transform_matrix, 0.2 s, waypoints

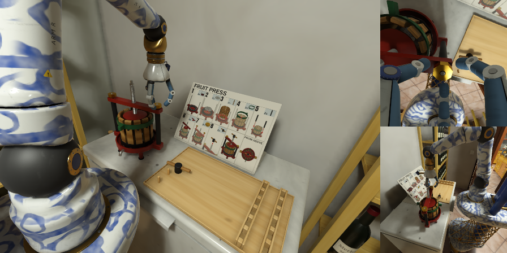R 456 120 249, 0 0 -100, -21 -98 0, 48, tips 0 -33 146, 28 14 147, -27 17 146. Base. Camera 9 -330 514, 72 48 -50, 58 -81 5
matrix: 0.978 -0.210 -0.003 0.456 -0.210 -0.978 0.002 0.120 -0.003 -0.002 -1.000 0.249; gripper: 0.048; thumb: 0.000 -0.033 0.146; index: 0.028 0.014 0.147; middle: -0.027 0.017 0.146
base: 0.000 0.000 0.000

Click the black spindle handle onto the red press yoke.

matrix: 0.978 -0.209 -0.003 0.456 -0.209 -0.978 0.002 0.121 -0.003 -0.002 -1.000 0.255; gripper: 0.052; thumb: 0.000 -0.035 0.146; index: 0.031 0.017 0.147; middle: -0.030 0.018 0.146
